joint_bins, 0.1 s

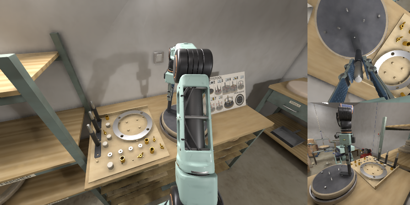R joints 20 40 -1 65 1 74 -66, 602 -208 217, 1 1 -100, -71 70 0, 25. Torso joints 350. Base. Camera 3 108 680, 75 -25 -61, -31 -95 0

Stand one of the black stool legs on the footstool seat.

128 129 128 129 128 126 128 2 128 128 128 128
